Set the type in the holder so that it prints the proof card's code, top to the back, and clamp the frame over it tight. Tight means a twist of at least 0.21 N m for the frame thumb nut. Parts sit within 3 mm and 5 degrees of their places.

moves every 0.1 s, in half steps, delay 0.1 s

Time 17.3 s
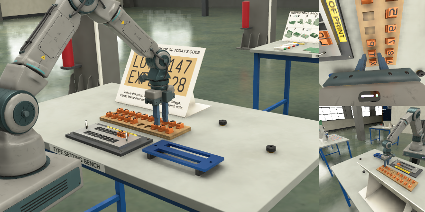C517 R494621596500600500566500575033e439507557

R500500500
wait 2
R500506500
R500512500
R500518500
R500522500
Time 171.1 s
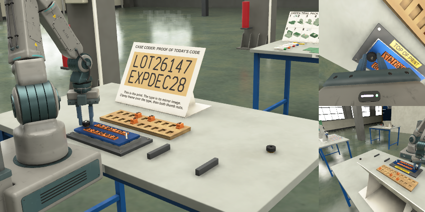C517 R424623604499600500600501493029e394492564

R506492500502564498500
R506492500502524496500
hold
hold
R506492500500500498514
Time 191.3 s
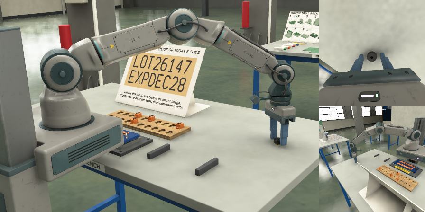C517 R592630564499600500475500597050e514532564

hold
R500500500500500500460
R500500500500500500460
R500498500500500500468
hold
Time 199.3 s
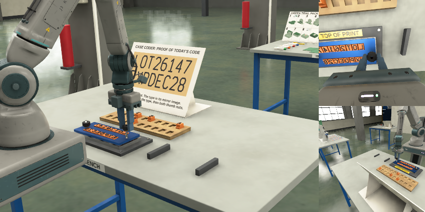C517 R465616570500600500576500435029e452479532

R500510500
R500516500
R500520500
R500516500
hold
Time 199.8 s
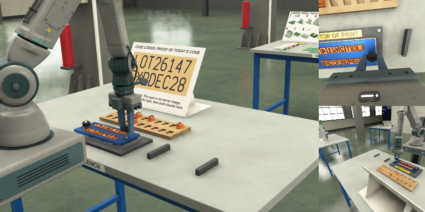C517 R465617570500600500576500435029e453480534

hold
R500500500
R500488500
R500486500
R498490500
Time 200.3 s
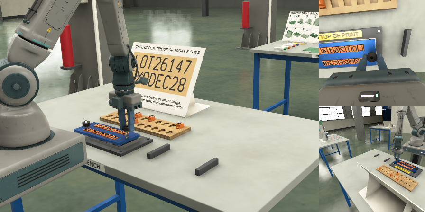C517 R466616570500600500576500435029e452480533

hold
hold
R496500494
R494500490
R496504494
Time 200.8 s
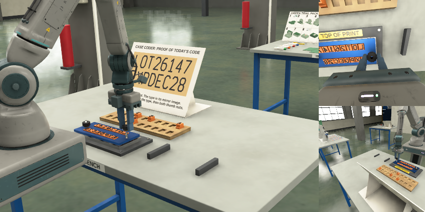C517 R465616569500600500576500435029e451479532

R498510498
R500518500
R500520500
R500514498
R500506498498500500500
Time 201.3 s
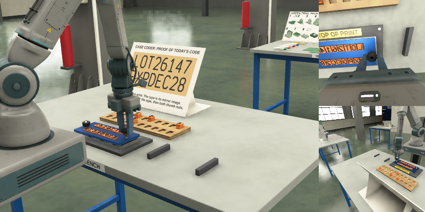C517 R464619569500600501576500435029e453480534

R498500498
hold
R498500498
R500506498
R500514498
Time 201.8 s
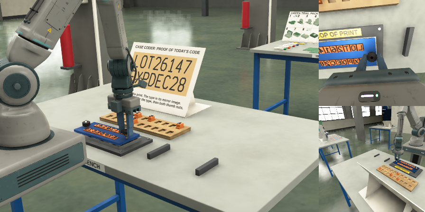C517 R464620569500600500576500435029e453481535

R500516498
R500512498
R500508498
hold
hold
R500504498498516500500
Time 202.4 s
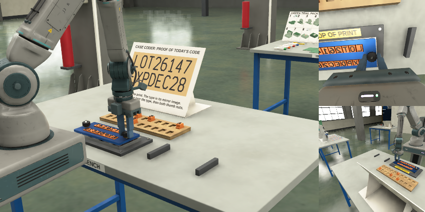C517 R464621569500600500576500435029e454482537

R500502500498536500500
R500502500500568502500
R500502498500596500500
R500502498500610500500
R500502498500614500500
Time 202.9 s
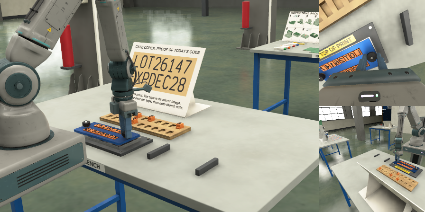C517 R464621569500600500539500408029e451481540

R502502498500614500500
R502502498498614500500
R502502498498614500500e473500531
R502502498500612500500
R502502498500612500500
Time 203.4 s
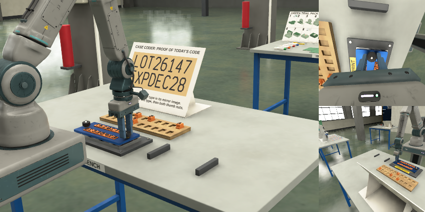C517 R464621569500600500432500426029e443481548

R502502496500614500500
R502502496500614500500
R502502496500614500500
R502502496500614500500e471504531
R502500496500614500500
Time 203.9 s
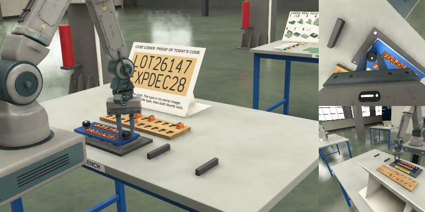C517 R464622569500600500401500510029e439481552

R502500496500614498500
R502500496500612498500
R502500498500612500500
R502500498500614500500
R502500498500614498500
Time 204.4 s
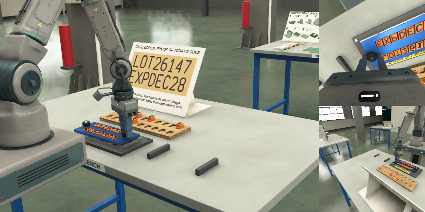C517 R464622569500600500458500591029e431482560

R502500498502614498500
R502500498502612498500
R502500498502612500500e461518537
R502498500500612500500
R504498500500612498500
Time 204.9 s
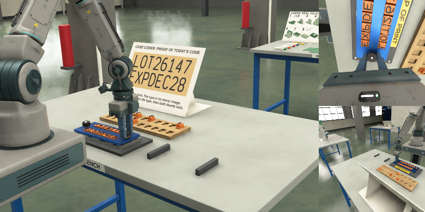C517 R464622569499600501566500575029e421487570

R502500500500612498500
R502500500502612498500
R502500500502612498500
R504500500502612498500
R504500502502614498500
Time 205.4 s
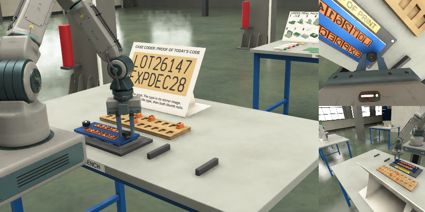C517 R464622569500600500600500492029e414491576

R504500502502614498500e469528527
R504498502502612498500
R504500502502612500500
R504500502502612500500e477526523
R504500502502604498500
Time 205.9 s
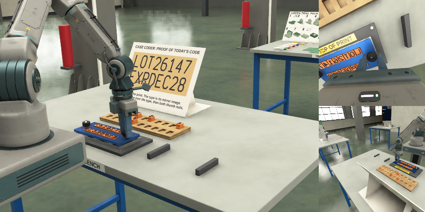C517 R464622569499600500534500406029e406499584

R506500502500566498500
hold
R506500502500504500500
hold
hold
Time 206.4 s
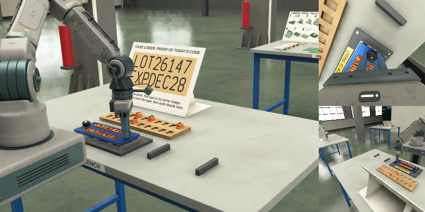C517 R464622569499600500494499400029e404501585

R506500500502498498514
R506500500502498498508
hold
hold
R498500500500492500500
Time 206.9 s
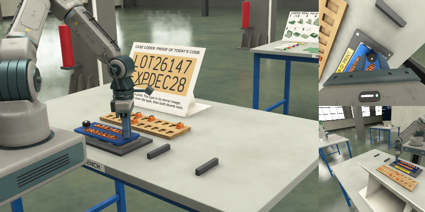C517 R465622569500600500494500400037e405501585

R498500500498456500500
R500500500498414500500e512486490
R500500500498394500500
R500500500498390500500
R500500498498390500500
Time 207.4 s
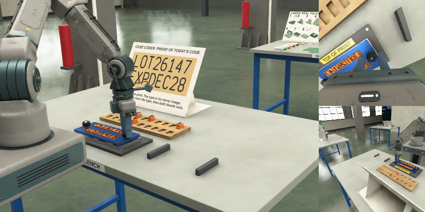C517 R464622569500600500545500411037e407498583

R500500500498390500500
R500500500498390500500e525480479
R500500500498390500500
R500500500498392502500
R500502498498392502500
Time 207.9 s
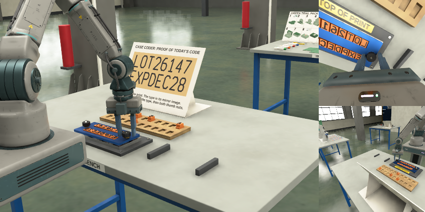C517 R464622569500600500600500492037e414492577

R502500498498390500500
R500500498498390500500e529482471
R500500500498390500500
R500500500498390502500
R500500500498392502500
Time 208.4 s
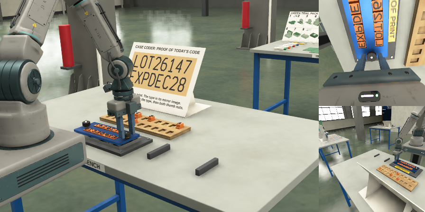C517 R464622569501600500560500580037e422486569

R500500500500392502500
R498502500500390500500e529488473
R500500498498390500500
R498500498498390500500
R500500500498392502500
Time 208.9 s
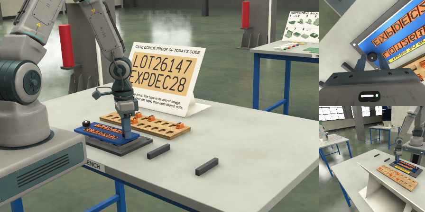C517 R464622569500600500463500593037e430483561

R500500500498392502500
R500500500500392500500
R498500500500390500500
R500500500500390500500
R500500502500392500500
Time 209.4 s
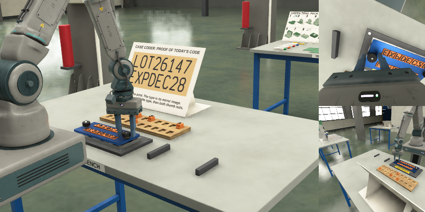C517 R464622569500600500402500517037e438481554

R500500500498392500500
R500500498498392500500
R500500500500392502500
R500502500500392502500e519502481
R500502500500398500500
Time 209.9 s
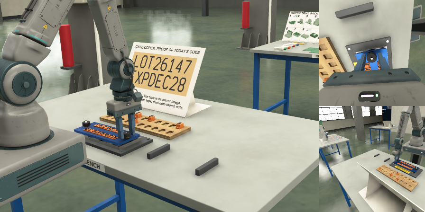C517 R465622569500600500441500419037e445481547

R498500500500436500500
R498498500500476500500
hold
R500500500
R500500500500502500463
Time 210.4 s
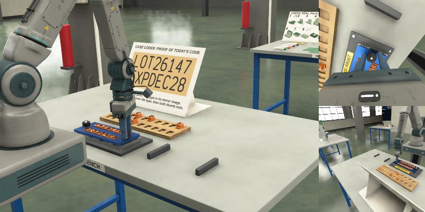C517 R464622569500600500477500403037e446481545

hold
R500500498
hold
R500500498500508500500
R500500498500546500500
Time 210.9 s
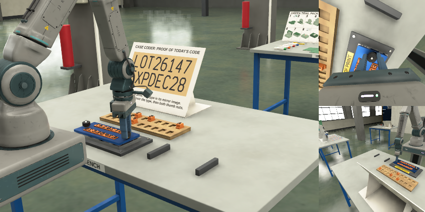C517 R464622569500600500476500403028e446481545

R500500498500586500500
R500500498500606500500
R500500498500610500500
R500500498500612500500
R502500498500610498500
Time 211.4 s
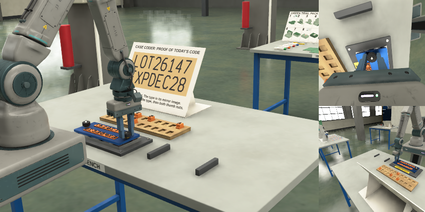C517 R464622569500600500412500452028e441481551

R502500498500610498500
R502498498502610498500
R502498498502610498500
R502498498500610498500
R502498498500610498500
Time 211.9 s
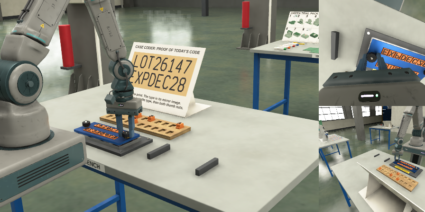C517 R464622569499600500408499540028e437481555

R504498498500610498500e467506533
R504498498500610498500
R504496498500610498500
R504496498500608498500
R504496498500608498500
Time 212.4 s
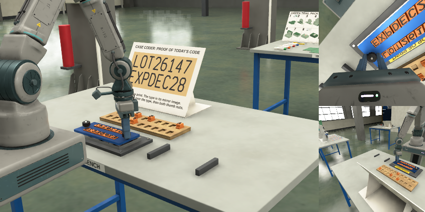C517 R464622569499600500486500599028e429484563

R504496498500610498500e459516533
R504496498500610496500
R504496498500610496500
R504494498502610498500
R504494498502610498500
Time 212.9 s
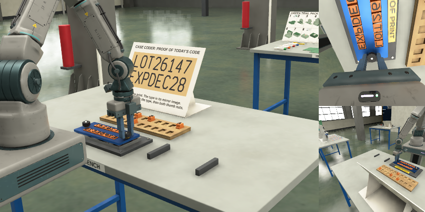C517 R464622569499600500577501564028e420488571

R504494498502608496500e463520529
R504494500502608496500
R504494500502610496500
R504494500502610498500
R504494500502610498500e469522521
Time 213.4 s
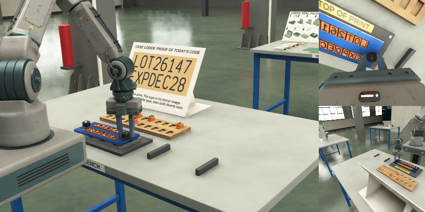C517 R464623569499600500591501459028e411495580

R504492500502610498500
R504492500502610498500
R504492500502610498500
R504492500502602498500e473520517
R504492500500564498500e478514511
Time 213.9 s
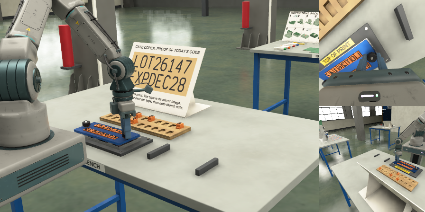C517 R464623569499600500523500403028e406500584

R504492500500524498500
hold
hold
R504492500500498498514
R504492500500498498509
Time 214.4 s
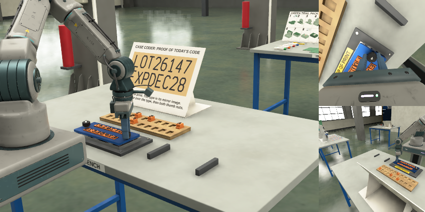C517 R464623569499600500494500400028e404502586

R500496500500490498500
R500500500500454500500
R500500500498414500500
R500500498498394500500e518480485
R500500500498390500500
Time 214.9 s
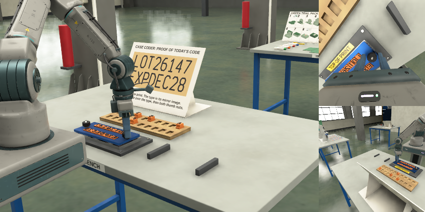C517 R465622569500600500526500403037e406499584

R500502500498390500500
R500500500498390500500
R500500498498390500500
R500500498498390500500e525478477
R500500500498390500500
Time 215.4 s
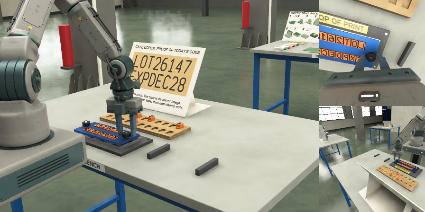C517 R464622569500600500596500472037e412493578

R500500500498392502500
R500500500498392502500
R500500498498390500500
R500500498498390500500e529482471
R500500500498390502500
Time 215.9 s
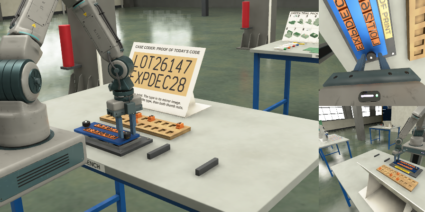C517 R464622569500600500567500574037e421487570

R500500500498390502500
R500500500500392500500
R498500498500392500500
R500500500498392500500e527490475
R500500500498390502500
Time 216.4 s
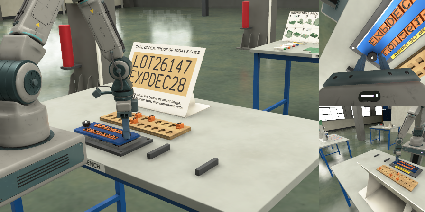C517 R464622569500600500483500599037e429483563

R500500500498390502500
R500500498500392500500
R498500500500392500500
R498500500498390500500
R500500500498390500500e517498481
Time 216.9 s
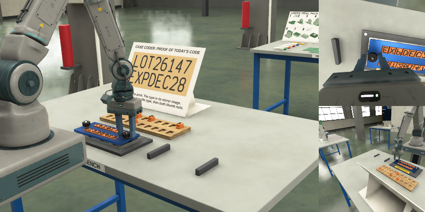C517 R464622569500600500404500528037e437481554

R500500500500392500500
R500500500500392502500
R500500500498392502500
R500500500498392500500
R498500500500392500500
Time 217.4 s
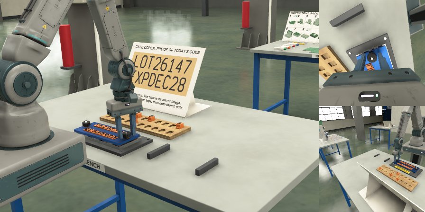C517 R465622569500600500426500433037e443481548

R498500500500398500500
R500500500500436500500
R500500500
R500500500500498500500
hold
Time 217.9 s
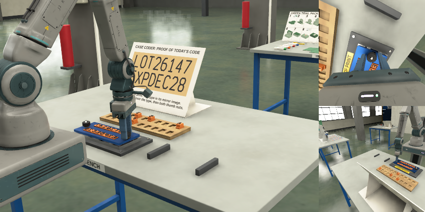C517 R464622569500600500476500403037e446481545

R500500500500500500463
hold
hold
hold
R500500498500508500500
R500500498500546500500e488498512
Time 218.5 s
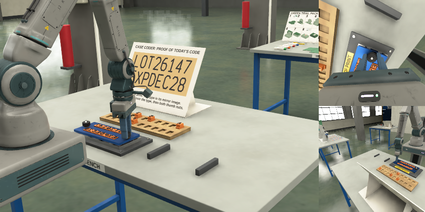C517 R465622569500600500476500403028e446481545

R500500498500586500500
R500500498502606500500
R500498498502610500500
R500498498502610500500
R500498498500610498500
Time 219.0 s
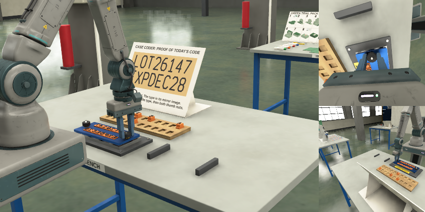C517 R464622569500600500412500452028e441481550

R502498498500610498500e469502529
R502498498502610498500
R502498498500610498500
R502498498500610498500
R504496498500610498500
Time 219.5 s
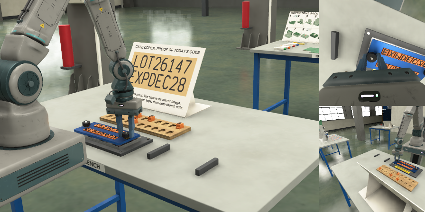C517 R464622569499600500408499540028e436482556

R504496498500610498500
R504496498500610498500e463508533
R504496498500610498500
R504496498500610496500
R504496498500610496500
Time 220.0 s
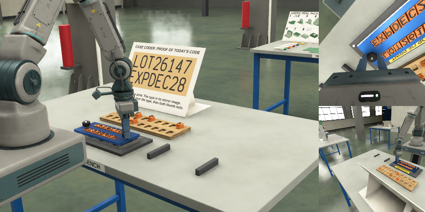C517 R464622569499600500496500600028e427485565

R504494498502610498500
R504494498502610498500e461516531
R504494498500608498500
R504494498500608496500
R504494498502610496500
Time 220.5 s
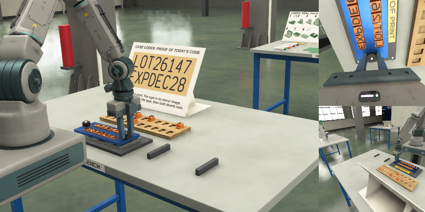C517 R464622569499600500583501556028e418490574

R504494498502610496500
R504492498502610496500
R504492498502610498500e465522525
R504492498502610498500
R504492498500610498500
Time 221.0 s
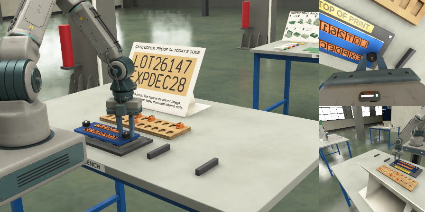C517 R464623569499600500595501468028e412494580

R504492500500610498500
R504492500502610498500
R504492500502610498500e471522517
R504492500502602498500e471522517
R504490500500564498500e482510509
